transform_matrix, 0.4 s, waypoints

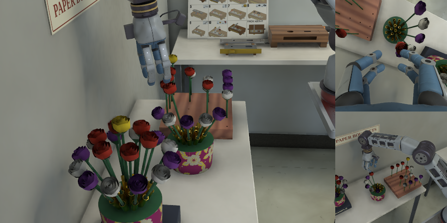R 861 335 227, -9 -5 -100, -39 92 -1, 39, tips 18 -28 146, 18 28 147, -18 24 145, -18 -23 145. Camera 705 1178 575, 14 -87 -47, -99 -13 -5
matrix: -0.918 -0.386 -0.087 0.861 -0.383 0.922 -0.047 0.335 0.099 -0.010 -0.995 0.227; gripper: 0.039; thumb: 0.018 -0.028 0.146; index: 0.018 0.028 0.147; middle: -0.018 0.024 0.145; ring: -0.018 -0.023 0.145

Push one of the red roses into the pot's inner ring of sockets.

matrix: -0.918 -0.387 -0.087 0.856 -0.384 0.922 -0.049 0.333 0.099 -0.011 -0.995 0.204; gripper: 0.040; index: 0.018 0.028 0.146; middle: -0.018 0.028 0.146; ring: -0.018 -0.028 0.147
